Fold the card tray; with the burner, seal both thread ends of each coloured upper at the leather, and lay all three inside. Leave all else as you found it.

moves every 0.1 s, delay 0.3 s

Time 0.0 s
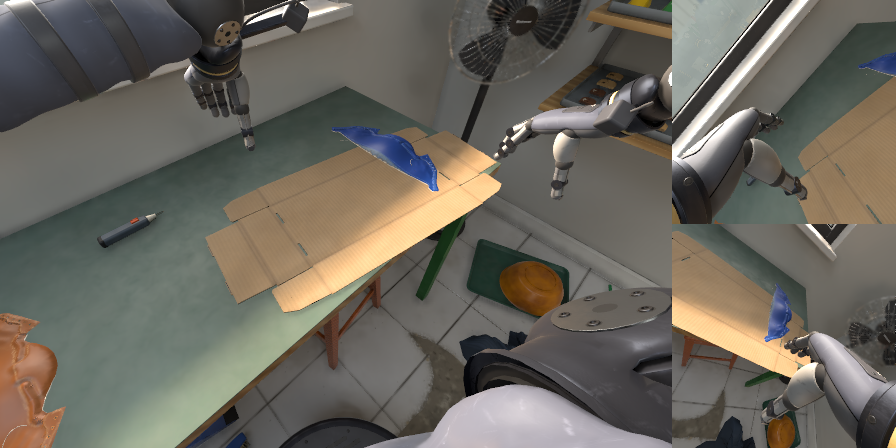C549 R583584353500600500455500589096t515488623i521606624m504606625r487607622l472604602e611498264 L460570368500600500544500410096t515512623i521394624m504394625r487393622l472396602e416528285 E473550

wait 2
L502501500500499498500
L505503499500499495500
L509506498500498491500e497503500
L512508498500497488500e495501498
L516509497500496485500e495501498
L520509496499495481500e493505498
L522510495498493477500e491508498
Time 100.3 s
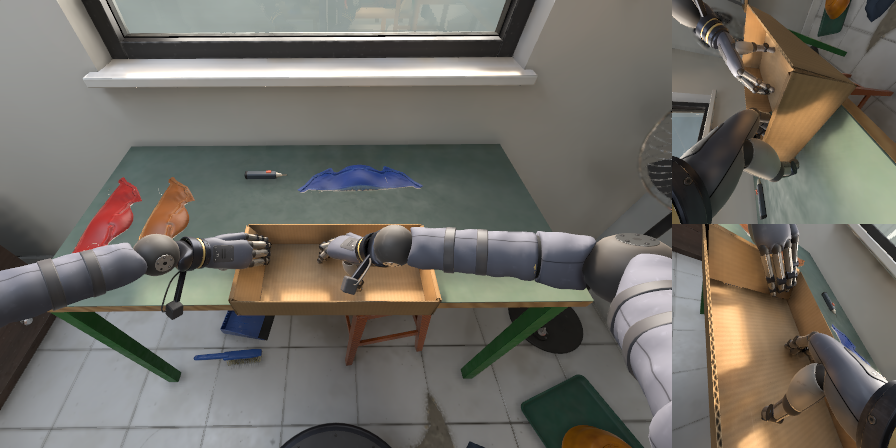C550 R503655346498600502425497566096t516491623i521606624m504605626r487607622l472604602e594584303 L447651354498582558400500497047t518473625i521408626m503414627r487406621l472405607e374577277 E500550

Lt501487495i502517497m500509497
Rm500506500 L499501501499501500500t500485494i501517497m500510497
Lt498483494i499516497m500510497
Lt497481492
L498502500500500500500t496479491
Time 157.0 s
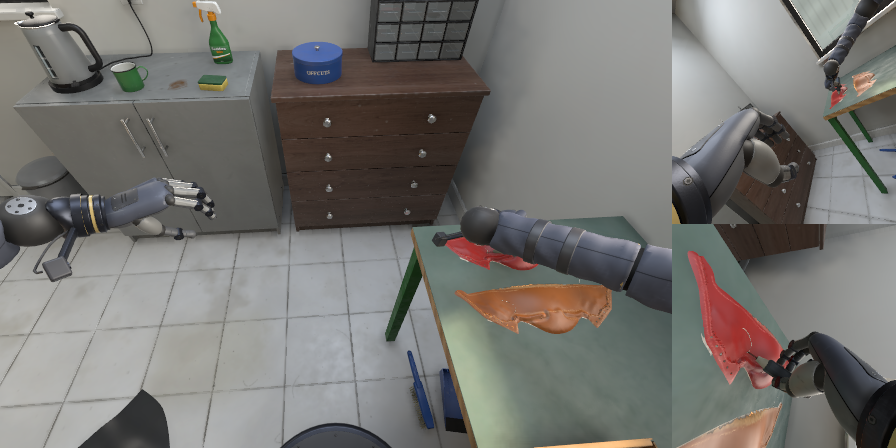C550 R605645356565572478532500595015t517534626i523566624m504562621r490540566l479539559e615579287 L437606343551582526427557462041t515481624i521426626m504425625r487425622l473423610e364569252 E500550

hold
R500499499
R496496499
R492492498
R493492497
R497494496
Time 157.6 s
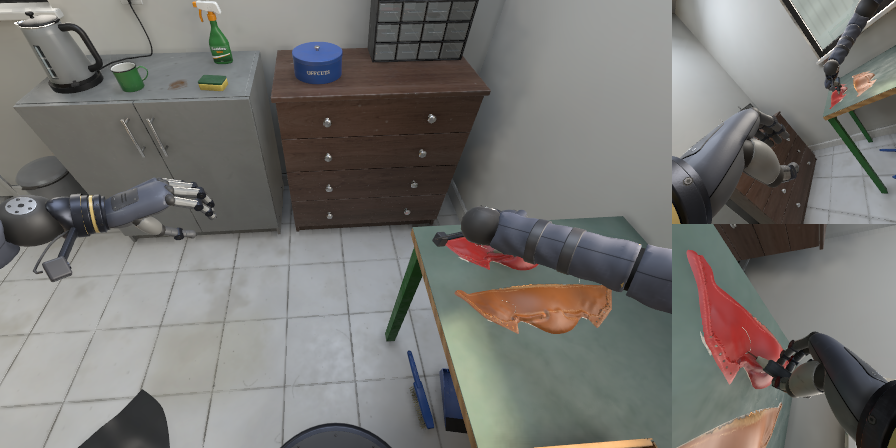C550 R606645356565572478532500595015t517534626i523566624m504562621r490540566l479539559e615579286 L437606343551582526427557462041t515481624i521426626m504425625r487425622l473423610e364569252 E500550

R500497497
hold
hold
hold
R499499500
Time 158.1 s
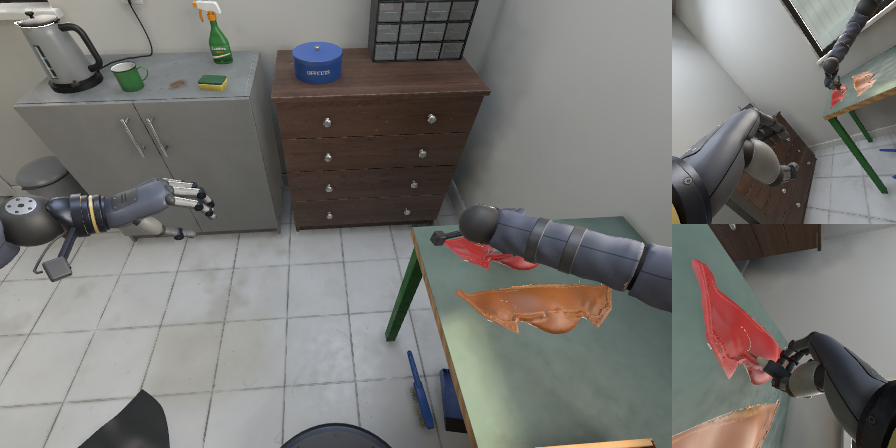C550 R603642354566572478532500595015t517534626i523566624m504562621r490540566l479539559e616578286 L437606343551582526427557462041t515481624i521426626m504425625r487425622l473423610e364569252 E500550

hold
hold
hold
R508490503
R516481506
R523481509500499500500e510485495
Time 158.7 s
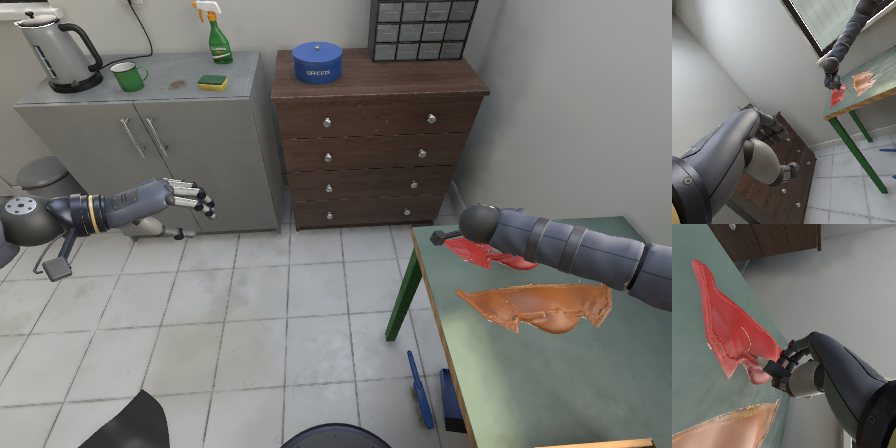C550 R603642354565572478532500595015t517534626i523566624m504562621r490540566l479539559e616578286 L437606343551582526427557462041t515481624i521426626m504425625r487425622l473423610e364569252 E500550

R528487510500497500500e510486494
R536494514500496500500
R544498517500495500500
R551501520500494500500
R554501521500493500500
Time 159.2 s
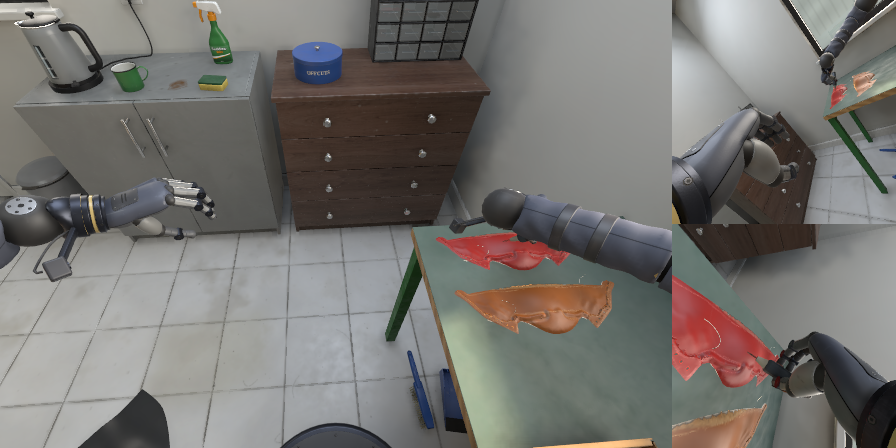C550 R614635359566572479530500596015t517534626i523566624m504562621r490540566l479539559e620573284 L437606343551582526427557462041t515481624i521426626m504425625r487425622l473423610e364569252 E500550

R550502519501494500500
R542503517501494500500
R532508513e499498502
R525512510
R518516508500499499500
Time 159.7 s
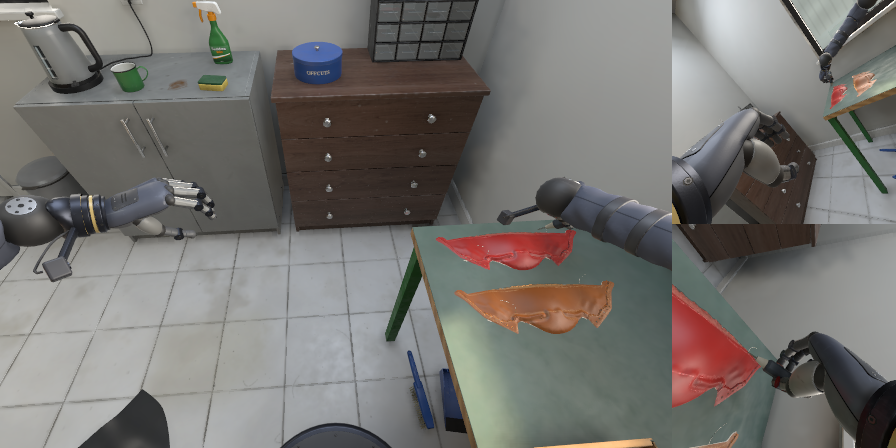C550 R640636369568572486520500598015t517534626i523566624m504562621r490540566l479539559e624571279 L437606343551582526427557462041t515481624i521426626m504425625r487425622l473423610e363569252 E500550

R514517506
R508511503
hold
hold
hold
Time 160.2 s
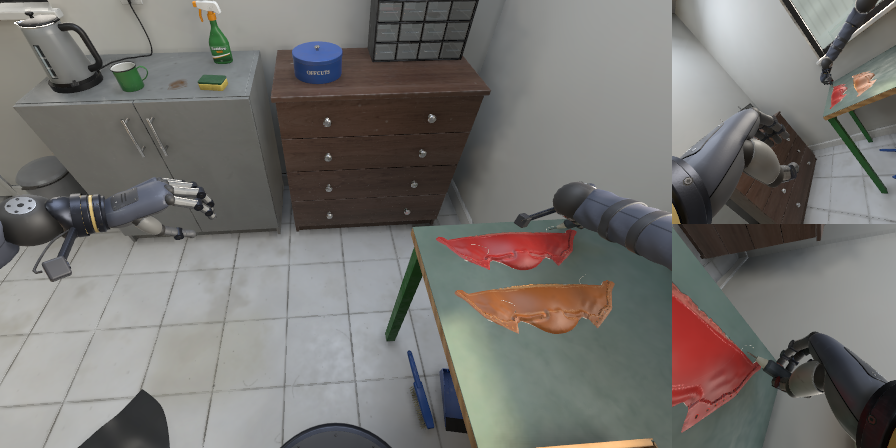C550 R652643373569572488517501599015t517534626i523566624m504562621r490540566l479539559e621572282 L437606343551582526427557462041t515481624i521426626m504425625r487425622l473423610e363569252 E500550

hold
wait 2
R497504501
R496507503
R498506503
R501504502
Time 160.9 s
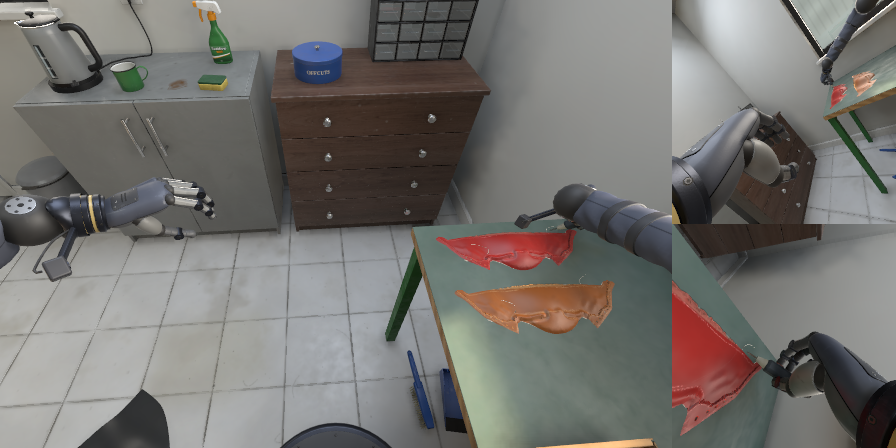C550 R652643374569572488517501599015t517534626i523566624m504562621r490540566l479539559e621573283 L437606343551582526427557462041t515481624i521426626m504425625r487425622l473423610e363569252 E500550

R502502501
R501501500
hold
R500500500
hold
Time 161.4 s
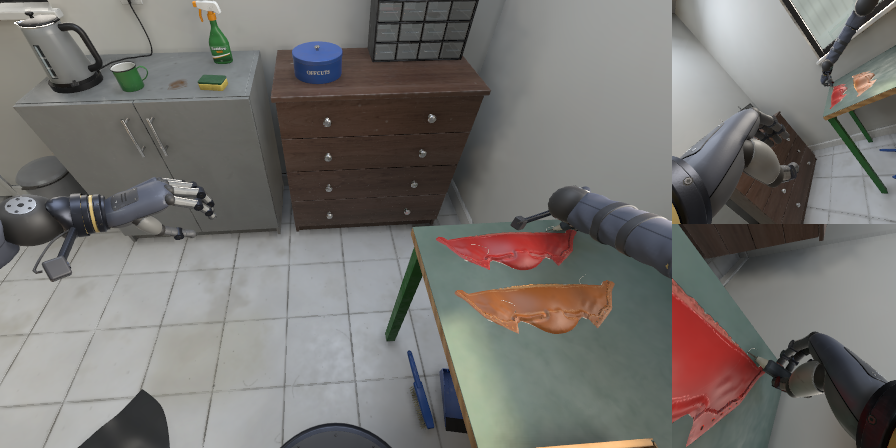C550 R651646375569572488517501599015t517534626i523566624m504562621r490540566l479539559e619574284 L437606343551582526427557462041t515481624i521426626m504425625r487425622l473423610e363569252 E500550

R501501500
hold
hold
hold
R501501500
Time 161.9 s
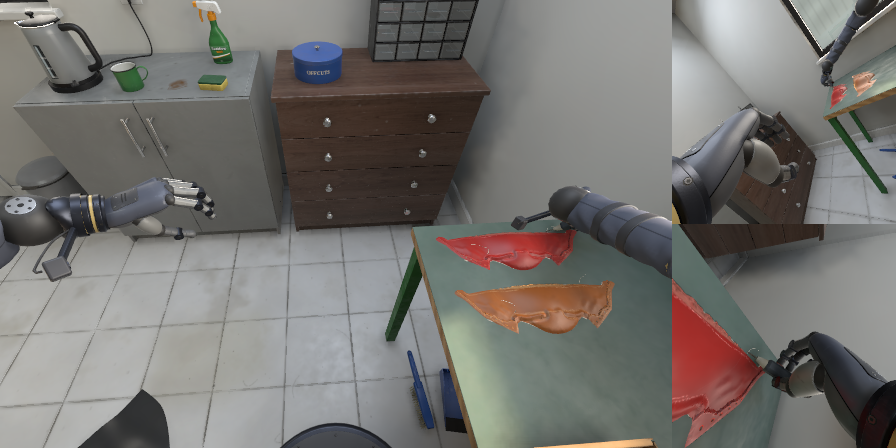C550 R652646375569572488517500599015t517534626i523566624m504562621r490540566l479539559e619575284 L437606343551582526427557462041t515481624i521426626m504425625r487425622l473423610e363569252 E500550

hold
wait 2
R501500500
R501501501
hold
R501501500
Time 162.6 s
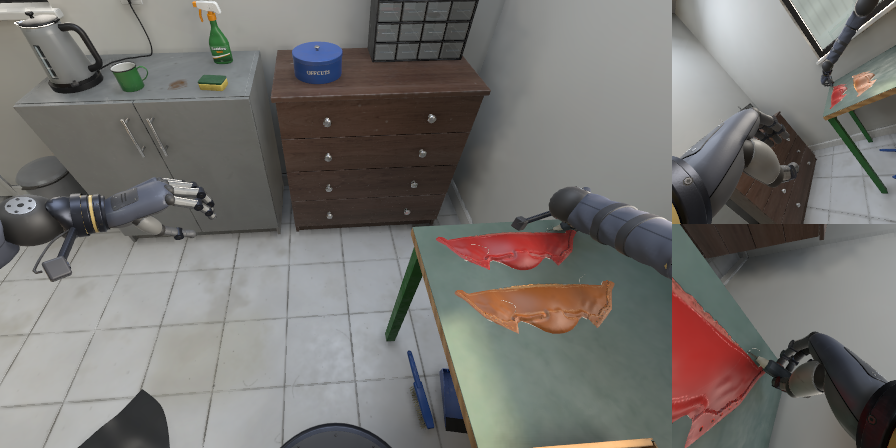C550 R652646375569572488517500599015t517534626i523566624m504563621r490540566l479539559e619575285 L437606343551582526427557462041t515481624i521426626m504425625r487425622l473423610e364569252 E500550

hold
hold
hold
R501501500
hold
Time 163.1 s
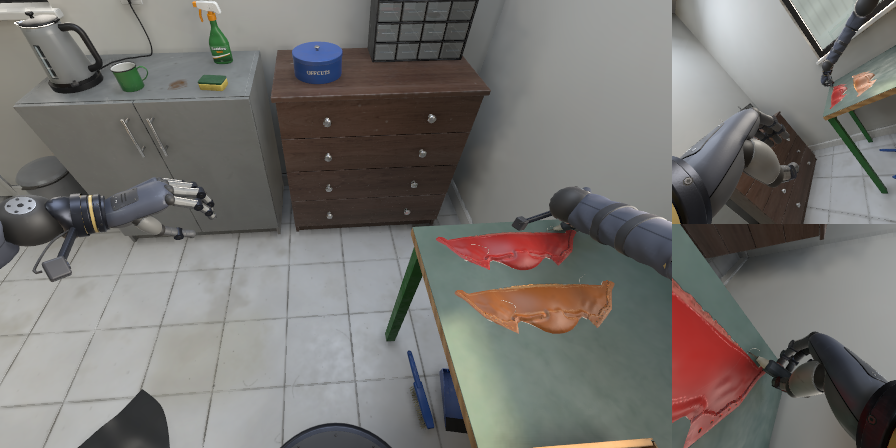C550 R652646375568572488517500599015t517534626i523566624m504563621r490540566l479539559e619575285 L437606343551582526427557462041t515481624i521426626m504425625r487425622l473423610e364569252 E500550

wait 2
R501500500
R500499500
R497496498
R493492497
R495491495
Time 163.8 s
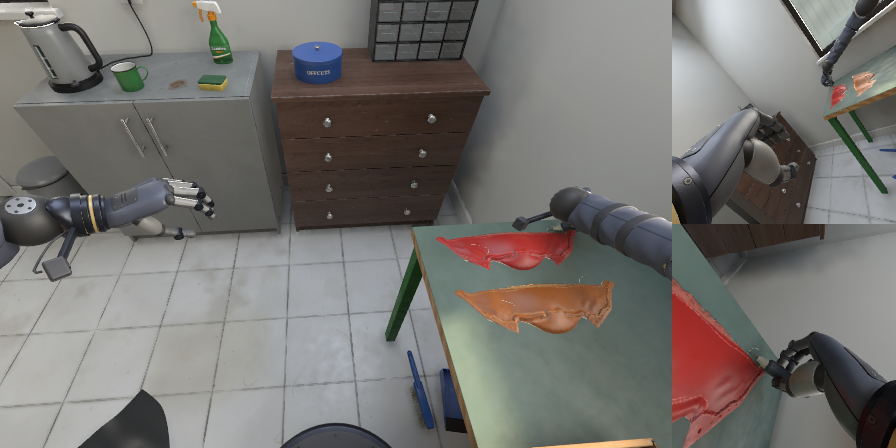C550 R653646375568572488517501599015t517534626i523566624m504563621r490540566l479539559e619575285 L437606343551582526427557462041t515481624i521426626m504425625r487425622l473423610e364569252 E500550

R498492495
R500495496
hold
R500500500
hold
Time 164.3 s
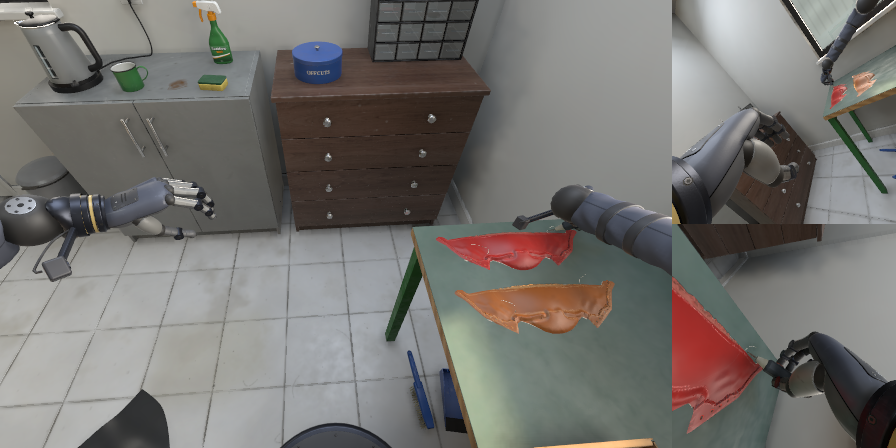C550 R651643373569572488517500599015t517534626i523566624m504562621r490540566l479539559e621573282 L437606343551582526427557462041t515481624i521426626m504425625r487425622l473423610e364569252 E500550

R500500500
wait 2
R500489493
R500480484
R501479476501503500500
R501487471500506500500
R502494461500510500500
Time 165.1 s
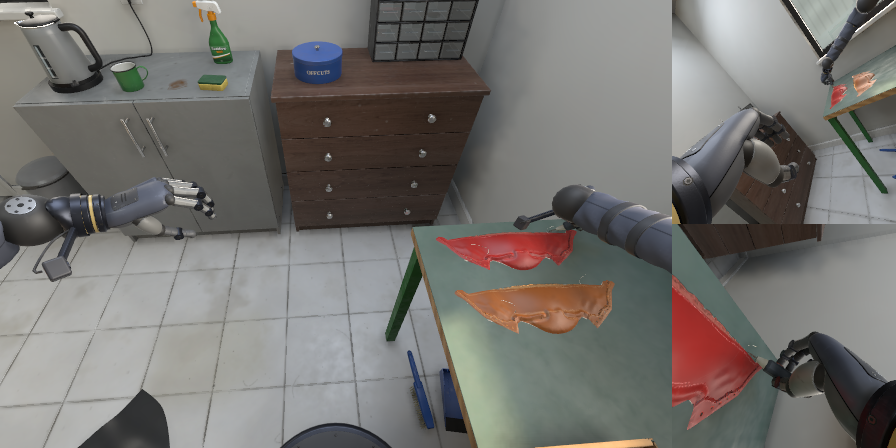C550 R651642372569572488517501599015t517534626i523566624m504562621r490540566l479539559e622572281 L437606343551582526427557462041t515481624i521426626m504425625r487425622l473423610e363569252 E500550

R502499452500514500500
R502500449500515500500e512490476
R502500452499514500500e510489479
R501505461499510500500
R501512471499506500500
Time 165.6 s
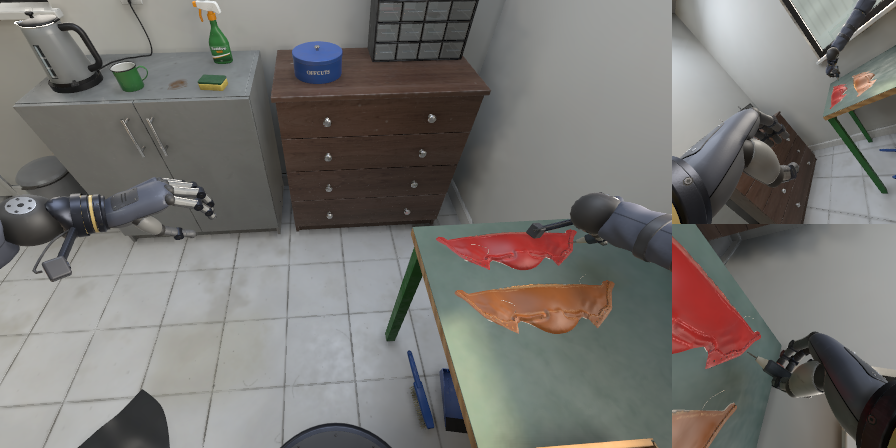C550 R651635353567572479530500595015t517534626i523566624m504562621r490540566l479539559e630567268 L437606343551582526427557462041t515481624i521426626m504425625r487425622l473423610e363569252 E500550

R501518479
R500519485
R500513491500501500500
hold
hold
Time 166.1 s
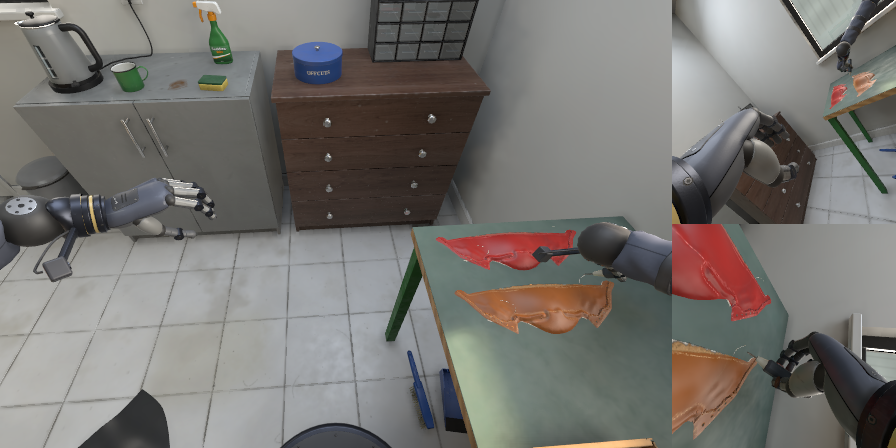C550 R651640334563572469544500590015t517534626i523566624m504562621r490540566l479539559e634565260 L437606343551582526427557462041t515481624i521426626m504425625r487425622l473423610e364569252 E500550

hold
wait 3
R500503503
R500506506
R501506505
R503503502
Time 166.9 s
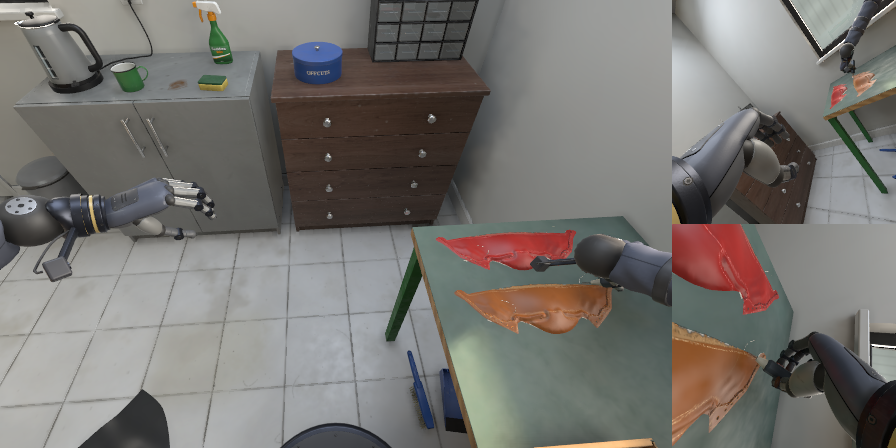C550 R651643332562572469545500589015t517534626i523566624m504562621r490540566l479539559e634566260 L437606343551582526427557462041t515481624i521426626m504425625r487425622l473423610e363569252 E500550

R502501500
R501501499
hold
R501500500
R501500500
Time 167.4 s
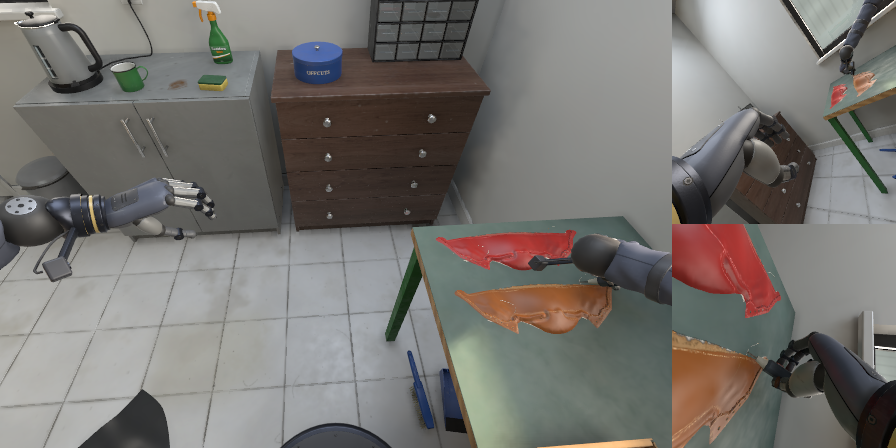C550 R652645334562572469545500589015t517534626i523566624m504562621r490540566l479539559e633567261 L437606343551582526427557462041t515481624i521426626m504425625r487425622l473423610e363569252 E500550

R501500500
hold
hold
R500500500
R501501500
